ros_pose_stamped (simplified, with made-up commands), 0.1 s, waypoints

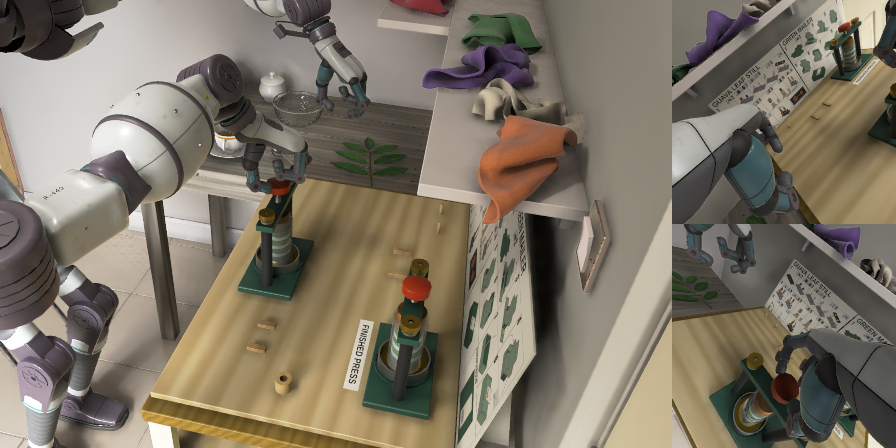R 625 29 212, -1 1 -100, 89 45 0, 14, tips 5 34 134, 43 81 135, 8 56 87. L 671 345 231, 1 -1 -100, -95 32 -1, 21, tips 25 -29 133, 25 -87 135, 9 -55 92. Base. Camera 936 -907 841, -16 80 -58, 97 24 6
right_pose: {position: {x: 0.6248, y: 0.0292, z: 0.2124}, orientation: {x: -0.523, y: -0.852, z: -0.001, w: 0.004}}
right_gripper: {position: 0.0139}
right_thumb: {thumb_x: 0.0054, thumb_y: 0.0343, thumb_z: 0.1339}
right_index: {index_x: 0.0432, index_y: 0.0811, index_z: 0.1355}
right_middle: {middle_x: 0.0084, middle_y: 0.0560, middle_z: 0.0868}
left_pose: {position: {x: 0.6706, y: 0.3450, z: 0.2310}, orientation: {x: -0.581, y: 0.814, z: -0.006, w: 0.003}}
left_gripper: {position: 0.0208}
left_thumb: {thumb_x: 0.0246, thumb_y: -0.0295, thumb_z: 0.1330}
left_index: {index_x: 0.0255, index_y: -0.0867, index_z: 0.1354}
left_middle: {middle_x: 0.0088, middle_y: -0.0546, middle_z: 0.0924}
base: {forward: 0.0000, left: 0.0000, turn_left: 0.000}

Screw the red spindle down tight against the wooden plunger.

right_pose: {position: {x: 0.6248, y: 0.0298, z: 0.2120}, orientation: {x: -0.523, y: -0.852, z: 0.000, w: 0.005}}
right_gripper: {position: 0.0011}
right_thumb: {thumb_x: 0.0164, thumb_y: 0.0389, thumb_z: 0.1320}
right_index: {index_x: 0.0346, index_y: 0.0767, index_z: 0.1325}
right_middle: {middle_x: 0.0084, middle_y: 0.0560, middle_z: 0.0865}
left_pose: {position: {x: 0.6703, y: 0.3454, z: 0.2301}, orientation: {x: -0.581, y: 0.814, z: -0.006, w: 0.003}}
left_thumb: {thumb_x: 0.0247, thumb_y: -0.0292, thumb_z: 0.1329}
left_index: {index_x: 0.0262, index_y: -0.0872, index_z: 0.1354}
left_middle: {middle_x: 0.0088, middle_y: -0.0538, middle_z: 0.0916}
base: {forward: 0.0002, left: 0.0000, turn_left: 0.000}
